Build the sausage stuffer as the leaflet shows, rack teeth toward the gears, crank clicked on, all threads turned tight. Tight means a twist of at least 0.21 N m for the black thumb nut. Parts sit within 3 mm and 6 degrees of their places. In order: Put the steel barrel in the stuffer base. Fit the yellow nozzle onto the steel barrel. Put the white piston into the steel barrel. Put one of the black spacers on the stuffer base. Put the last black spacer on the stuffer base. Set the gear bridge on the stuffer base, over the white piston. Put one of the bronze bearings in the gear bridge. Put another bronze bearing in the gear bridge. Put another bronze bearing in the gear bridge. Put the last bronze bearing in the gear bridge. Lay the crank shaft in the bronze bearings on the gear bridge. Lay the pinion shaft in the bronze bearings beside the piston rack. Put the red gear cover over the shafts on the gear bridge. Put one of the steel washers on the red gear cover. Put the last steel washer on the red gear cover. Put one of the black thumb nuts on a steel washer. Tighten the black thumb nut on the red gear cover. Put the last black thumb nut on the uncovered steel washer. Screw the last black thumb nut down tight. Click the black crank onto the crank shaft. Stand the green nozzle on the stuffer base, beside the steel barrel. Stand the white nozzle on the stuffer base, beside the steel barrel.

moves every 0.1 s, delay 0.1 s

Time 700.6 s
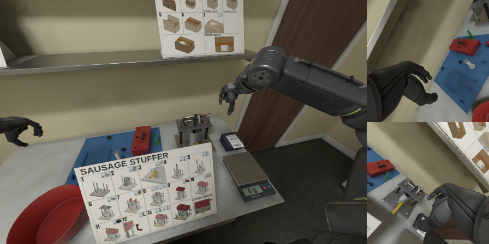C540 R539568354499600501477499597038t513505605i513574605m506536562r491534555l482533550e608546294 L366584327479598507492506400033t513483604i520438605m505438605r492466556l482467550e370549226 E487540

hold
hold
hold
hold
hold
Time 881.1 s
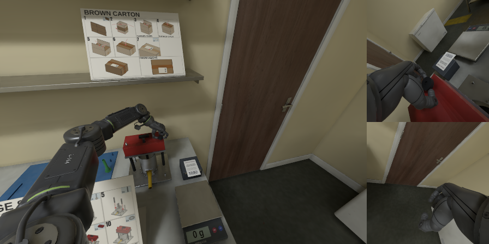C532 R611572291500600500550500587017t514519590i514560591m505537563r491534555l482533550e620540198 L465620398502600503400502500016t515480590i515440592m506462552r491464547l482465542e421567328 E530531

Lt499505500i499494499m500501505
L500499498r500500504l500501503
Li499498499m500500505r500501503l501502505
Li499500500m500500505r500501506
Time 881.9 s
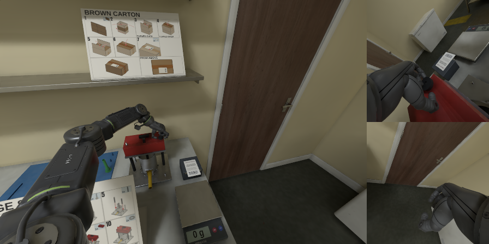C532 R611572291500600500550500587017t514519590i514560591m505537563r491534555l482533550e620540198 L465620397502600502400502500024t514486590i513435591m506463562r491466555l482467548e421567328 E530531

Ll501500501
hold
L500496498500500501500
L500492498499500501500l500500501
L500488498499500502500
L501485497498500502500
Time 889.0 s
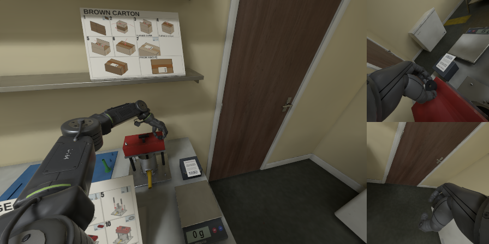C532 R611571291500600500550500587017t514519590i514560591m505537563r491534555l482533550e619540197 L465616397500600500400500500022t513478604i520443605m505444605r492466549l482466544e421561328 E530531

hold
hold
L500498498500499500500t501490497i499507498m500505498
L500498498500495500500t500497500i500502500m500501500
L500498498500476501500t500501500i500499500m500499500
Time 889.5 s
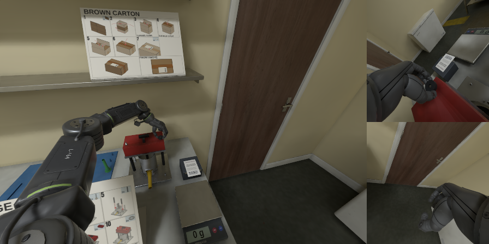C532 R611571291500600500550500587017t514519590i514560591m505537563r491534555l482533550e619540197 L465616397500600500400500500022t513478604i520443605m505443605r492465548l482465543e422561329 E530531

L500499498500454501500t500501500i500498500m500499500
L500499498501438501500t500501500i500498500m500498500
L500499497502433499500t501502500i500498500m500498500
L501498497502433498500t501506500i500494500m500494500r500500502l500500501
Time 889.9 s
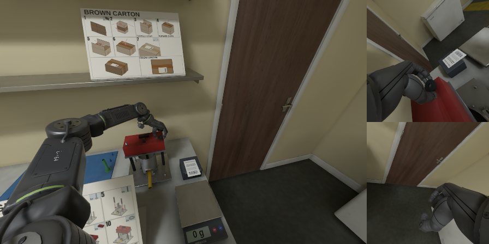C532 R611571291500600500550500587017t514519590i514560591m505537563r491534555l482533550e619540198 L465616397497600499408497462027t512480604i520440606m505441605r492465548l482465543e413559324 E530531

L502498498503434498500t500508500i499492499m500492499r500502503
L503498499503433498500i499493499m500493499r500501505l500502504e502490501
L502497500503430499500i500498500m500498500l500501503
L502496501504428499500t500498500i500504500m500504500r500500502
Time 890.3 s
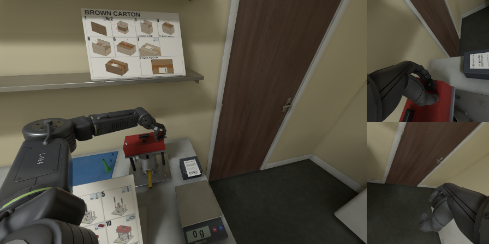C531 R612571291500600500550500587017t514519590i514560591m505537563r491534555l482533550e620540198 L465616396498600497458497409042t513487604i519432605m506433605r492467551l482466545e408556320 E530531

L501496501504426500500r500500502l500500501
L501497500503438501500t500494500i500504500r500500502l501501503e539493523
L501498500502460501500i500508500m500507500
L500499499t500496500i500504500m500504500
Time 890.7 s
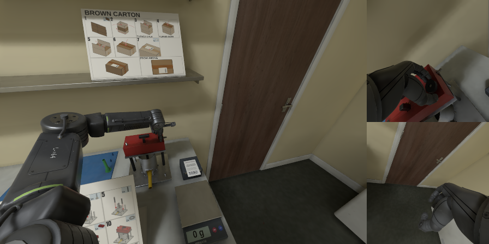C531 R612572291500600500550500587017t514519590i514560591m505537563r491534555l482533550e620540198 L465616397501600499534499406036t513484604i519436605m506436605r492467554l482467548e416555326 E530531

Lt500496500i500505500m500504500
L499499498500511501500t500496500i500504500m500504500
L499499498500535501500t500496500
L499500499499556500500t500497499i500501500m499500500
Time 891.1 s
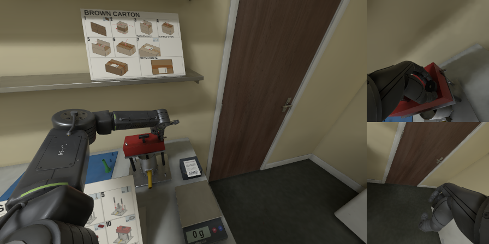C532 R611572291500600500550500587017t514519590i514560591m505537563r491534555l482533550e619540198 L465616397500600500547500412026t513480605i520442605m506442605r492467555l482467550e419554328 E530531

L499500498499568500500t500491498i500503499m500502499r500499498l500500499
L499500498500571499500t500485496i499507498m500505498r500500497l500500498e474505482
L499499499501570499500t500484495i499509497m500507497
L499499500501568499500i499511497m500510497r500500498l501500498
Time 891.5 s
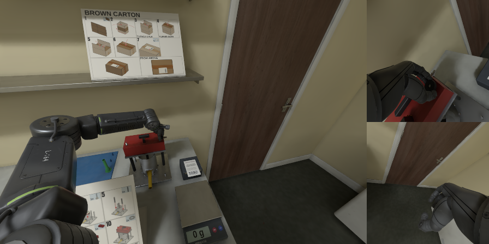C531 R612572291500600500550500587017t514519590i514560591m505537563r491534555l482533550e620540198 L465616396499600498483497402023t513477604i520442605m505441605r492466553l482467549e409556322 E530531

L499498501501567498500r500500498l501499498
L499498501501567498500r500500498
L500498500501570497500r500500498l500500498
L500498500501569496500t500488497i499507498m500507498l500500499
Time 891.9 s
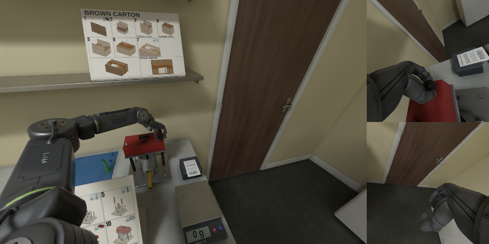C531 R611572291500600500550500587017t514519590i514560591m505537563r491534555l482533550e619540198 L465616397497600498420496440022t513477604i520443605m505442605r492466551l483466546e409558322 E530531

L501498499501551496500t500496499i499502499m500502499r500500501
L501498499501525497500t499500500i500499500m500499500l500500501
L501498499501489499500t499501500i500499500m500498500e491496496
L500498498500459500500t499501500i500498500m500498500
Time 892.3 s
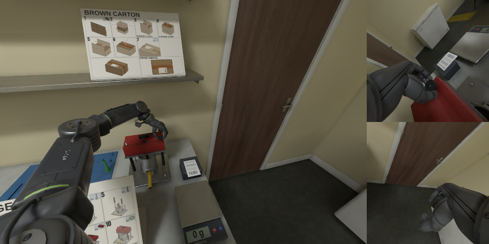C532 R611572291500600500550500587017t514519590i514560591m505537563r491534555l482533550e619540198 L465616397499600500400499495024t514479604i520442605m505442605r492466551l482467546e420562328 E530531

L499498498500441500500t499501500i500498500m500497500
L500499497501435499500t499506500i500494500m500494500l500500501
L501499498502435498500t499507500i499493500m500493500r500500502e479487484
L503499498502436498500t499506500i499493500r500500503l500500501
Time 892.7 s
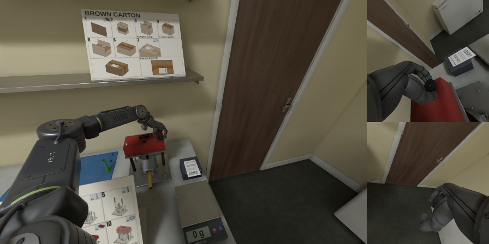C531 R612572291500600500550500587017t514519590i514560591m505537563r491534555l482533550e620540198 L464617397497600499416497445031t513481604i521438605m506438605r492466551l482467546e410559323 E530531

L503498498502435498500t500504500i500498500m500498500l500500501
L502497499503431499500t500502500l500500501
L501496500503427500500t500499500i500501500r500500502l500500503
L501497501503425500500t500493500i500502500m500502500r500500501l500500502
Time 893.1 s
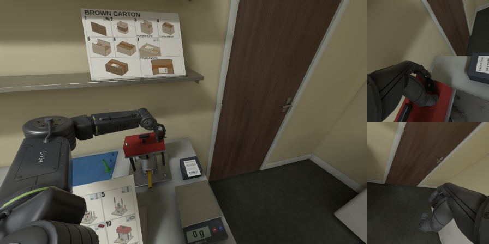C531 R612572291500600500550500587017t514519590i514560591m505537563r491534555l482533550e620540198 L465616396499600497474497404042t513487604i520433605m506433605r492466554l482467548e409555321 E530531

L500497501503435501500t500498500m500501500
L500498500502457501500t500496500i500507500m500506500
L500499499501479502500t500496500i500511500m500511500
Lt500496500i500505500
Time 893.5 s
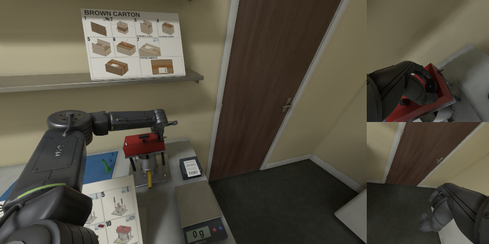C532 R611572291500600500550500587017t514519590i514560591m505537563r491534555l482533550e619540198 L465616397501600500544500410035t513484604i520436605m506435605r492466555l482467550e418554327 E530531

L499499498500509501500t500497500i500505500m500504500
L499500498500533500500t500497500i499500500m500499500
L499500498500554500500t500499500m500501500
L499499498500567500500t500495499i499503499m500504499
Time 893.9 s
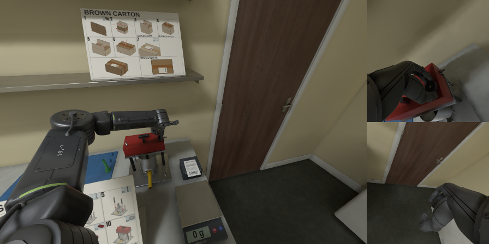C532 R611572291500600500550500587017t514519590i514560591m505537563r491534555l482533550e619540198 L465616397500600500539500408025t513480604i520442605m506442605r492466555l482467550e417554326 E530531

L498499498500571500500t500488497i500507499m499508498r500500498l500500498
L498499499500570499500t500484495i499509497m499510496l501500498
L499498500501568499500i499509498r500500497
L499498500501567498500i499511497m500512496l501500498e507505505
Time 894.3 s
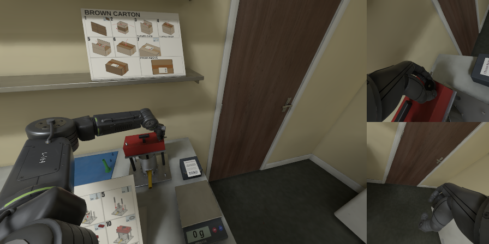C532 R612571291500600500550500587017t514519590i514560591m505537563r491534555l482533550e620540198 L465616396498600498466497406022t514477604i520442605m505442605r492466554l482467548e408557321 E530531

L498498500501567498500t500486496i499510498m500511497r500500498
L499497500501569497500r500500498l500500498
L500497500501570497500t499488496i499508498m500509497
L501498499501553496500t499495499i500503499m500503499r499500500l501500500
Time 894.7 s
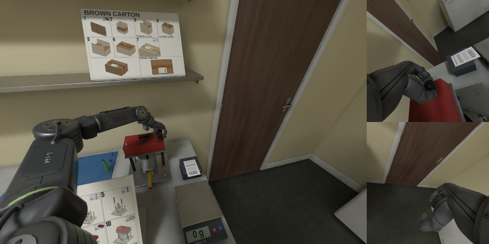C531 R611572291500600500550500587017t514519590i514560591m505537563r491534555l482533550e619540198 L465616397497600498411496454022t514477604i520443605m505443605r492467551l483467546e411559323 E530531

L501498499501529497500t499500500i500500499m500499500r500500501l500500501
L500498499501492498500t499500500i500498500m500498500
Re500500503 L499498499500461500500t499501500i500498500m500498500e471490483
L499498498500442501500t499501499i500498500m500497499
